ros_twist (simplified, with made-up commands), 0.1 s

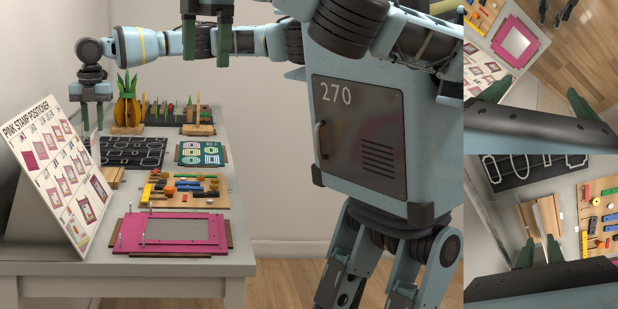R 414 -665 979, -4 2 -100, -86 50 4, 26. L 430 -43 1228, 0 0 -100, 0 100 0, 110. Base. Camera 978 879 1325, -54 -81 -25, -84 55 4

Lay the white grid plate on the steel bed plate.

right_twist: {linear: {x: -0.002, y: 0.000, z: -0.048}, angular: {x: 0.00, y: 0.00, z: 0.00}}
right_gripper: {position: 0.026}
left_twist: {linear: {x: 0.000, y: 0.000, z: 0.000}, angular: {x: 0.00, y: 0.00, z: 0.00}}
left_gripper: {position: 0.110}
cmd_vel: {linear: {x: 0.000, y: 0.000}, angular: {z: 0.00}}
